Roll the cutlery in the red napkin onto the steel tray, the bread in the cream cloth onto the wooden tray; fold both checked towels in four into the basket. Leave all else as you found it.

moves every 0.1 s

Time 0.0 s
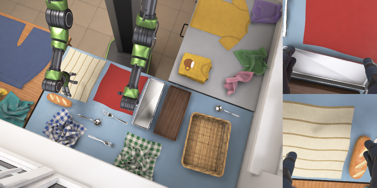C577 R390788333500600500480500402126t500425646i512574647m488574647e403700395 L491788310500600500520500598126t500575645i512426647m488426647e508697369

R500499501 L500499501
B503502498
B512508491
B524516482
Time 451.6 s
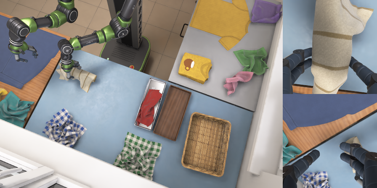C577 R335760367497600491575508565039t500471646i512527647m488527647e386755444 L391796358500600500471500404061t500540646i512463647m488461647e471753416

L523482493500494500500
L527484491500493500500
L530485489500492500500
L531486488500492500500
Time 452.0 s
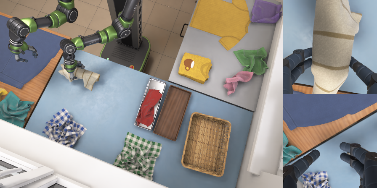C577 R335760367497600491575508565039t500471646i512527647m488527647e386755444 L397792356500600500477500403061t500540646i512463647m488461647e475754416

L532487489500491500500
L530488490500492500500
L527489491500493499500
L522492493500494499500
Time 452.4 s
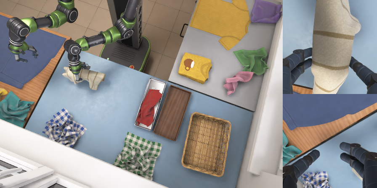C577 R335760367497600491575508565039t500471646i512527647m488527647e386755444 L406788352499600501486500401061t500540646i512463647m488461647e479756416

L516494495
hold
hold
hold
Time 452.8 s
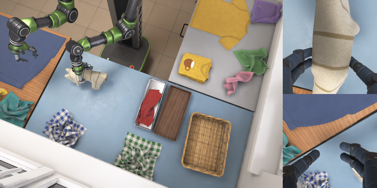C577 R335760367497600491575508565039t500471646i512527647m488527647e386755444 L411787350500600501490501400061t500540646i512463647m488461647e480756416

hold
L503499500500499500500
L505498499500498500500
L510498497500496500500
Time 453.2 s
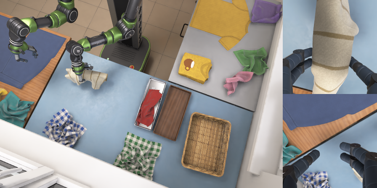C577 R335760367497600491575508565039t500471646i512527647m488527647e386755444 L412786350500600501491501400061t500540646i512463647m488461647e480756416

L516497494499495501500
L524496491499492501500
L532495489499490500500
L538495486500487500500
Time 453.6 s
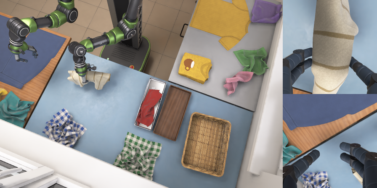C577 R335760367497600491575508565039t500471646i512527647m488527647e386755444 L418786348500600500498500400061t500540646i512463647m488461647e483757416

L541494485500486500500
L542494484500486500500
L543494484500485500500
L544494484500485500500
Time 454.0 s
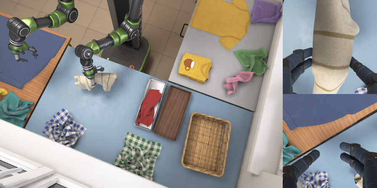C577 R335760367497600491575508565039t500471646i512527647m488527647e386755444 L430784343500600500513500401061t500540646i512463647m488461647e487758416

L544494484500485500500
L544494484500485499500
L543494484499485499500
L543494484499485499500
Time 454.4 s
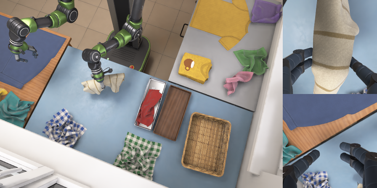C577 R335760367497600491575508565039t500471646i512527647m488527647e386755444 L444782337500600500529500404061t500540646i512463647m488462647e491759415

L543494484499485500500
L543494484500486500500
L543495484500486500500
L543495484500486499500
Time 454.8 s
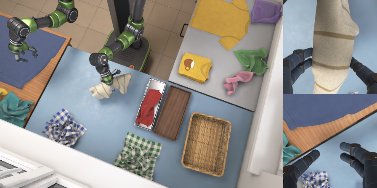C577 R335760367497600491575508565039t500471646i512527647m488527647e386755444 L455781333500600500542500409061t500540646i512463647m488462647e494759414

L543496483500486499500
L543496483500486500500
L543498483500486500500
L543498483499486500500
